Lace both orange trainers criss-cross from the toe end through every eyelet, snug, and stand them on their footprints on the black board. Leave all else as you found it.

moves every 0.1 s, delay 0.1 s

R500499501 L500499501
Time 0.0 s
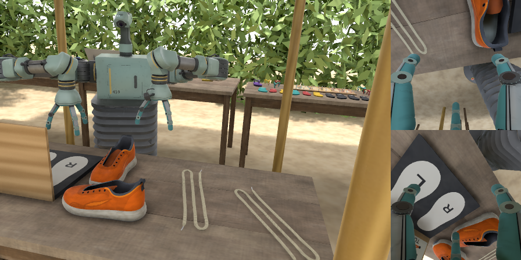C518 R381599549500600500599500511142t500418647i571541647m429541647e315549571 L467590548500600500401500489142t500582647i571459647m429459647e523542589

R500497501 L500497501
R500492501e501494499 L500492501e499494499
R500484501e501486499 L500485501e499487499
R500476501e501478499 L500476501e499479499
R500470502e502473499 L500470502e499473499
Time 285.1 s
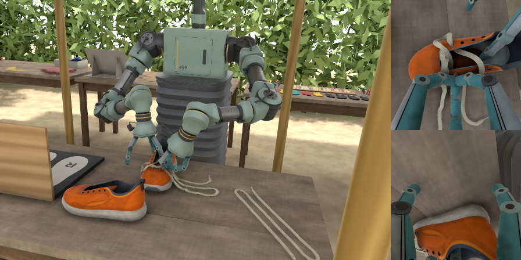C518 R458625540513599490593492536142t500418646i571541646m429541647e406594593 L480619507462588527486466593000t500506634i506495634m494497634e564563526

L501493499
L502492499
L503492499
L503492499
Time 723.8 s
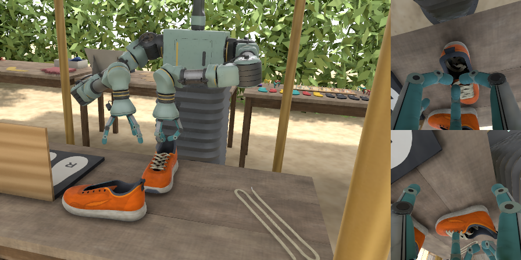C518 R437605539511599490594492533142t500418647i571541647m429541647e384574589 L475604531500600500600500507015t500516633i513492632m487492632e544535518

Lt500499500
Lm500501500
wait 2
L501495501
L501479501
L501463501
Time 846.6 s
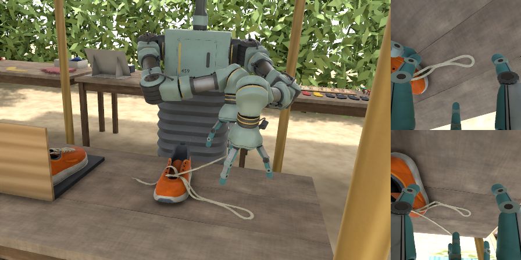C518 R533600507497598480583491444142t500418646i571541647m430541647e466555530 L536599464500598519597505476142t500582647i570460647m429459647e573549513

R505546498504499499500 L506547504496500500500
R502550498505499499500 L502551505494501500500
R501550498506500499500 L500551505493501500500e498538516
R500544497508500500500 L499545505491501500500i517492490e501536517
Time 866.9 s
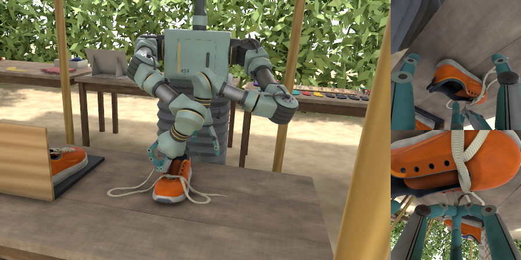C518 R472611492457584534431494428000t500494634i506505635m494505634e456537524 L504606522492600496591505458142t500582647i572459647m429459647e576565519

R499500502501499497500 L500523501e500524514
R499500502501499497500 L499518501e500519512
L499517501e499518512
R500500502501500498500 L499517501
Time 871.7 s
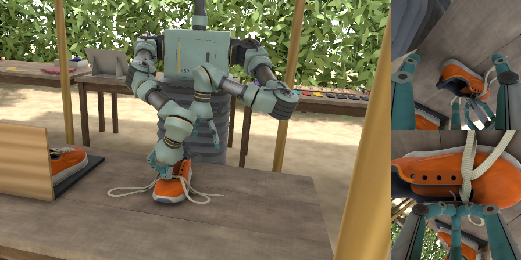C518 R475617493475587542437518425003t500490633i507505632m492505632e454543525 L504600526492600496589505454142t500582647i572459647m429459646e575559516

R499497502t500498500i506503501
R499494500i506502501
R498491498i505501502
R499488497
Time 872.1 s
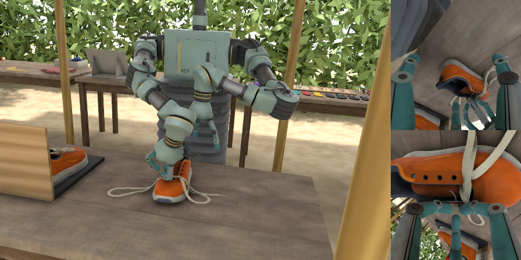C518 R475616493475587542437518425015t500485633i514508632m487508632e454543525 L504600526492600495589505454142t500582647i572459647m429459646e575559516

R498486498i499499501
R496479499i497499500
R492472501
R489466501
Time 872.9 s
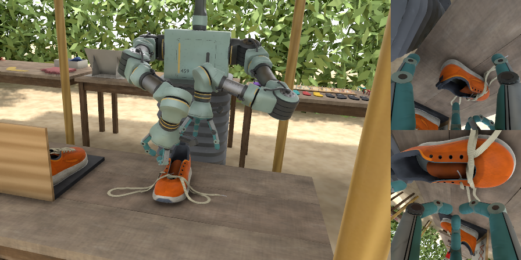C518 R472602491475587542437518425015t500485633i514507633m487508632e448532523 L504600526492600495589505454142t500582647i572459647m429459646e575559516

hold
hold
Rt500496500i503502500m496502500
Rt500488500i510506500m489506500
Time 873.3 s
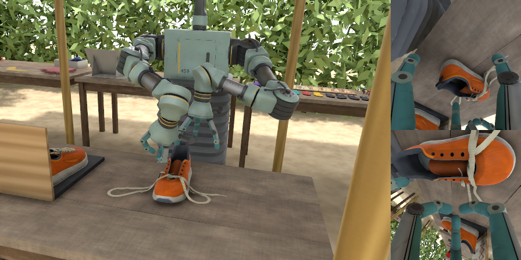C518 R471601491475587542437518425015t500485633i514507633m487508632e448532523 L504600526492600496589505454142t500582647i572459647m429459646e575559516

Rt500482502i517510504m483510505
Rt500482509i518511512m482511512
Rt500475513i522513513m478513513
Rt500473510i523513508m477513508
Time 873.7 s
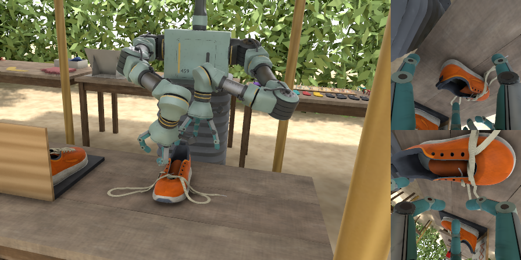C518 R471601491475587542437518425050t500467636i529516638m471517638e448532523 L504600526492600495589505454142t500582647i572459647m429459646e575559516

Rt500471504i525514503m475514503
Rt500474501i525514501m476514501
Rt500479500i521512500m479512500
hold
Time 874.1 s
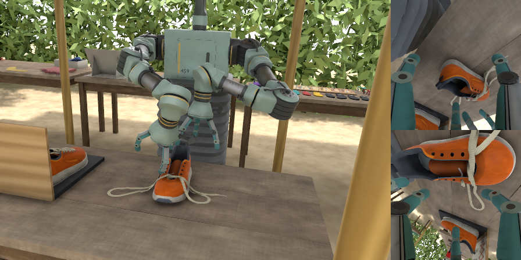C518 R471601491475587542437518425120t500432647i559534647m442534647e448532523 L504600526492600495589505454142t500582647i572459647m429459646e575559516

R498498503500498499500t500493499 L501498499
R492497510500490495500t500496499 L512498487501499501500
R484496518500480492500t500498500 L525499473501498503500e532512515
R479495526500471489500 L535499459502497504500e542516521
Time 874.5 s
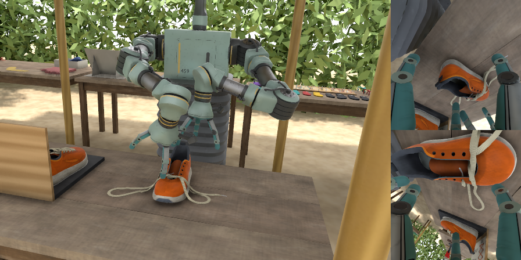C518 R471601492475587541439519423142t500418646i571541647m429541647e446531523 L505600525492600496589505454142t500582647i572459647m429459646e576559517

R480494531500467488500t500501500 L537500452502497505500
R488494535500465488500 L531499445502497505500
R498495537501465489500 L522500441502497505500
R510497535501464490500 L507499439502497505500e491509500
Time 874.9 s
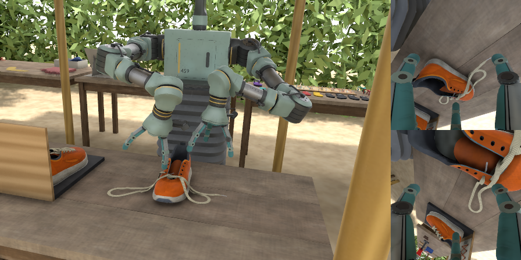C518 R465599500473591531473524407142t500418647i571541647m429541647e427530526 L516600510487599498590511458142t500582647i572459647m429459646e589564523

R520498531501464492500 L493499440502497505500e474509493
R527499526501464493500 L477500444502497505500
R531499522501464494500e515517498 L465500449502497505500
R533499519501464495500 L455499455502497505500
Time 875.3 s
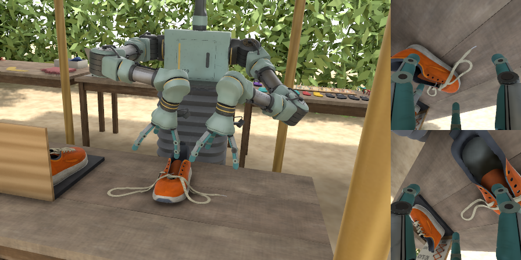C518 R470599511472594520517525405142t500418646i571541647m429541647e423533527 L515601489481598502590518461142t500582647i572459647m429459646e584566522

R534500517501463495500 L448499461502497505500
R535500515501463497500 L444498466501496505500
R535501514501464498500e531516497 L442499471501497505500
R526510509501473499500 L455508481501497504500
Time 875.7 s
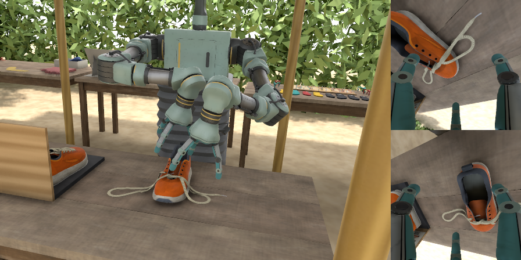C518 R482599516471595509556524421142t500418646i571541647m429541647e431538526 L499601475475597505590525465142t500582647i572459647m429459646e564565517

R514522505 L472520491
R502532501 L488530499
R498535500500499500500e499538510 L495534502
R498529501 L497528503
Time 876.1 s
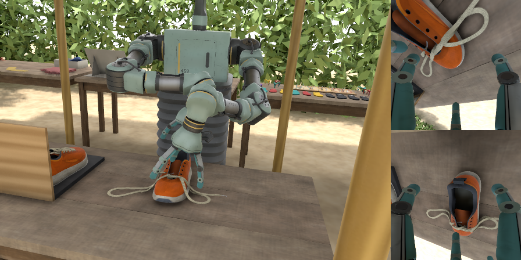C518 R488605517471596503574524437142t500418646i571541647m429541647e437545526 L488607470471596506590529468142t500582647i572459647m429459646e551565517

R498519501 L498519503
R499511501 L499510502
R499508501 L499507502
R499508501 L499507502
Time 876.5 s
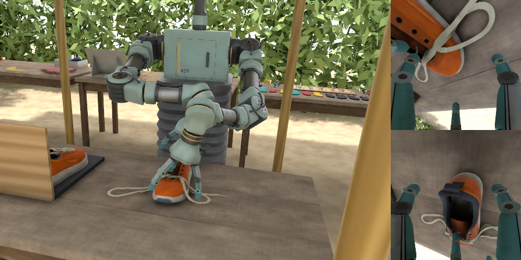C518 R488614517471596503574525437142t500418646i571541647m429541647e437554529 L487615470471596505590529468142t500582647i572459647m429459646e550569520

R499507501 L499507502
R498507501 L499507502
R498507502 L498506502
R497507502 L498506502
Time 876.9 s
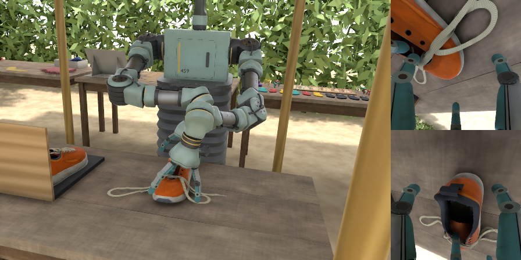C518 R488617517471596503574524437142t500418646i571541647m429541647e436556530 L487618470471596505590529468142t500582647i572459647m429459646e549570520

R497506502 L497506502
R497506501 L497506502
R497506501 L497506502
R498505501
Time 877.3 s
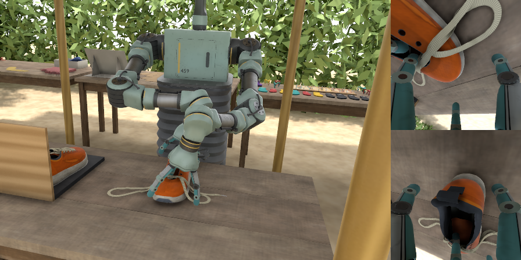C518 R487619517471596502574524437142t500418646i571541647m429542647e436558530 L486621470471596505590529468142t500582647i572459647m429459646e548571521

hold
Rm501499500 L500499501
L500499501
Rm501499500
Li499500500
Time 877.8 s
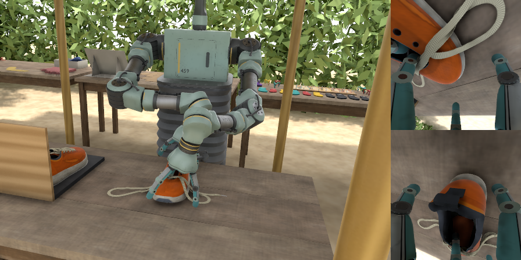C518 R486620517471596502574524437142t500418646i571541647m428542646e435559531 L485622470471596505590529468142t500582647i572459647m429459646e548572521

R499499500m502498501 L500498502
R499499499 L500498504
R498499497 L500499505
R498500497 L500499505
R498500496m502500501 L500499505
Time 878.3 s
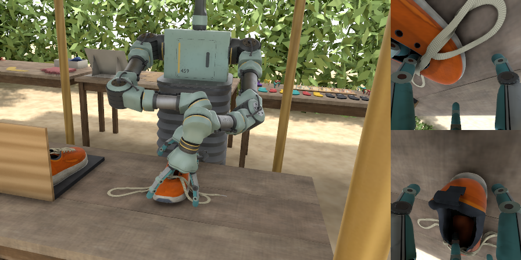C518 R486620516471596502574524437142t500418646i571541647m429540646e435559531 L485622471471596505590529468142t500582647i570459647m429459646e548572521

R499500496 L500499506
Rm501501501 L500499506
R500499498
R500498499500500499500e499506502 L501497503499500499500i503500499
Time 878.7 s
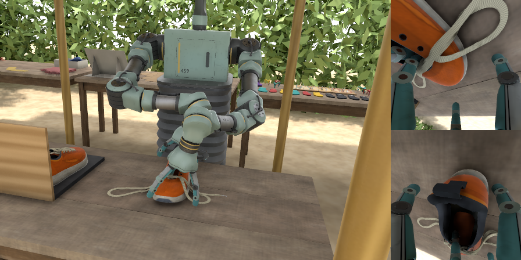C518 R486621515471596502574524437142t500418646i571541647m431538648e435560531 L485622472471596505590529468142t500582647i568460648m429459646e549573522

R500496500500500498500m498503499 L501495502499500498500i505499498
R501495501500500497500m497504498 L502493502499501497500
R502494501500500496500m496505498 L502493502499501496500i507499498
R503495501500500495500m496506497 L503493502499501495500
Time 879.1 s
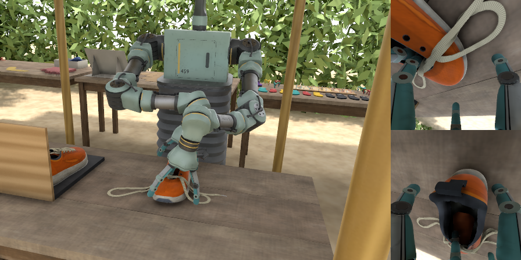C518 R486620515473596502574522437142t500418646i571541647m432538648e435560531 L486621472473596504591527468142t500582647i567460648m429459646e549573522

R503496501500500495500m495506497 L504494502499500495500i508499497
R504496500500500495500 L504495502500500495500i509499496
R504496500499500495500m495507497 L504495502500501495500
R504495500499499494500 L504494502499501494500i510499496
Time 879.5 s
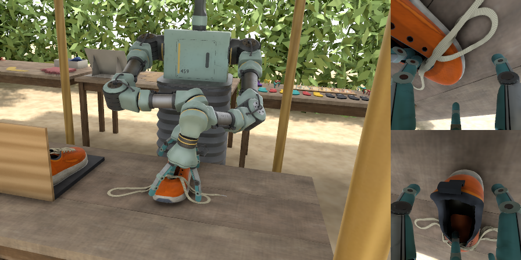C518 R487619515478598502575518436142t500418646i571541647m431539648e433561532 L487620472479598503592521468142t500582647i567460648m429459646e549571521

R503495500499499493500m494507496 L504492503499501493500i511498496
R502494500499499493500m494507496 L503491503499500493500
R503493500499500493500 L503491503499501493500i512498495
R502491500499500494500m493507496 L502490503499501495500i513497495e491494498
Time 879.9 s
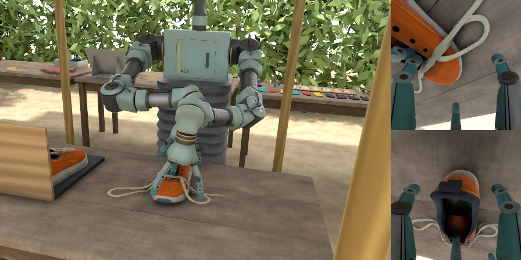C518 R488617515485599500576511437142t500418646i571541647m431540648e430563533 L488618472486599502594514468142t500582647i568460648m429459646e548569519

R502489500m492507495 L502488503500501496500i513497494
R501487500 L501486503i513496494
R501486500500500499500m491506495 L501485503
R501486500500500499500m490505495 L501485504500501499500i514495493
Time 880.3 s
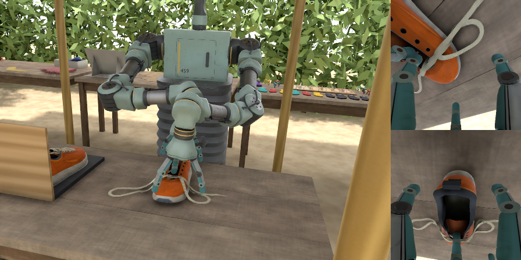C518 R489614516490599500577508436142t500418646i571541647m432541647e428563534 L489614472491600501594509468142t500582647i569461648m429459646e546567519

R501485499m490505495e499494497 L501485503
R502483499m489505495 L502483504i514494493
R504480499 L504480504
R506478500m489506494 L506478504i515494492
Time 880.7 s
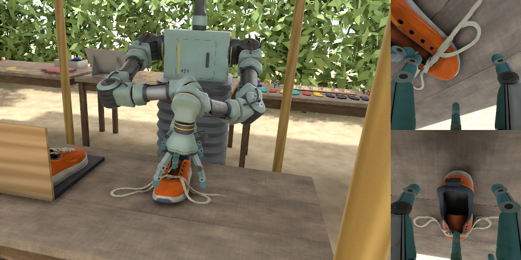C518 R490610516491600500577507436142t500418646i571541647m431541647e428560533 L490610472492600501594508468142t500582647i569460648m429459646e547565518

R506478500m488506494 L506477504
R505483500 L505482504i516494492
Li516494492
R500495499m488507493
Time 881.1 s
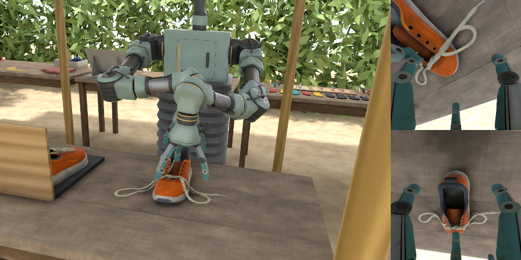C518 R492604516491600500577507436142t500418646i571541647m430540647e429553530 L492604473492600501594508468142t500582647i569460647m429459646e550562516

hold
Li516494491
Rm487507493 Li516494491
R502496498499500500500 L501496504i517494491
R507492499m487508493 L507491505
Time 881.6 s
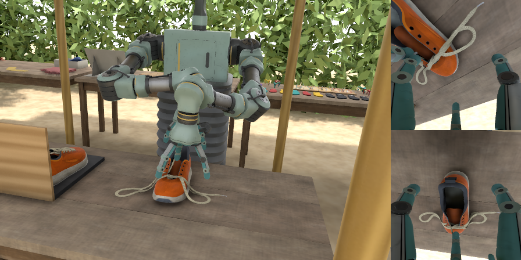C518 R492603516491600500577507437142t500418646i571541647m430540647e429552530 L492603473492600501594508468142t500582647i569459647m429459646e550561515

R513487500 L513486506
R517483501m486509492e516490494 L517482507
R520482502499499500500 L521481507501500500500i518494491
R521482503500498499500 L524482509501499500500
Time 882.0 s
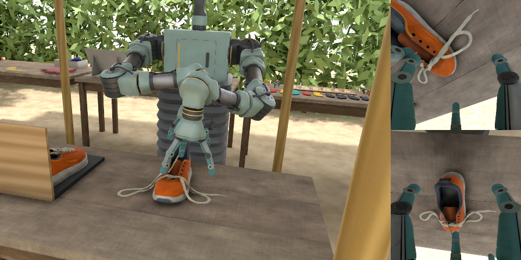C518 R496600517491600500577507436142t500418646i571541647m430540647e432549528 L496600473492600500594508468142t500582647i570459647m429459646e554560515

R523483503500497499500 L527482509501498499500
R524483504500497499500 L529482510501498499500i518494490
R525483504499496499500m485510491 L530482510501498499500
R525483504499496498500 L530482510501498499500e528489501
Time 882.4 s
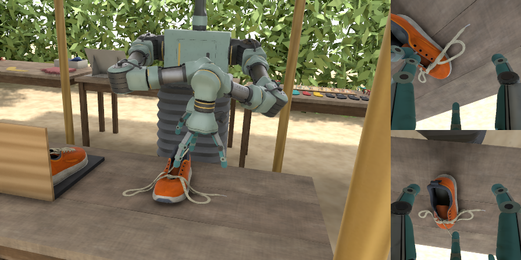C518 R504594519492600500579506439142t500418646i571541647m430540647e439545526 L505594475493600500595507471142t500582647i570459647m429459646e564556513

R526484504499496498500 L531482510501497499500e528489502
R528484504499496498500 L533483511501497498500e530488503
R530485505499496498500 L536485512501497498500i519494489e533488504
R532486505499496498500m485510491 L538486513501497498500i519494489e534489506
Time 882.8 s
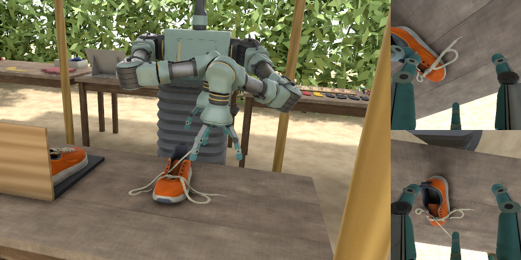C518 R513590521494600499582504443142t500418646i571541647m430540647e447541525 L517589477495600499597505475142t500582647i570459647m429459646e574552514

R532486505499496498500 L538486513501497499500
R532485505499495498500m485510490e529496502 L538485513501497499500
R532485505499495498500e529497503 L538485513502497498500i520494489
R532486505499495498500e531497504 L538485512502496498500
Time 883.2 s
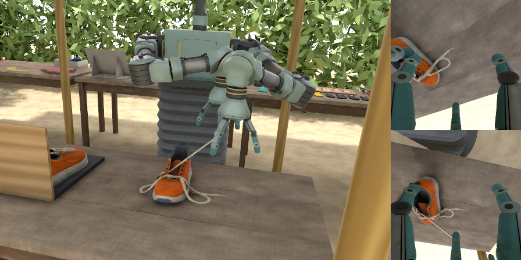C518 R524585523496600499585502447142t500418646i571541647m430541647e456538524 L530585479497600499598503480142t500582647i570460647m429459646e587548516

R530492505499496498500m484510490e528502505 L535491512501496498500i520493489
R524507503499496498500e523516507 L529507511501497499500
R518522502499496498500 L523522510501498499500
R514533501499496498500m484510490 L518532509502498499500i520492489
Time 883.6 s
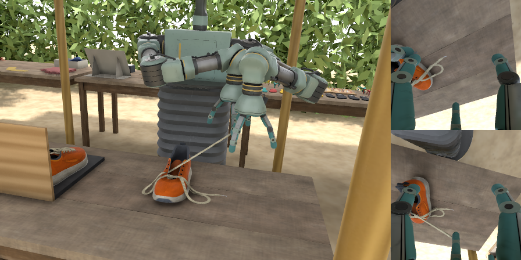C518 R535585525498600498587501451142t500418646i571541647m430541647e466538526 L542584482499600499599501485142t500582647i570460647m429459646e597545520

R511538500 L515537508501498499500
R507544499499498499500e507546515 L509543507
R503549498m484510490e505549517 L504548506501500500500i520492488
R501552498e503551520 L501552505
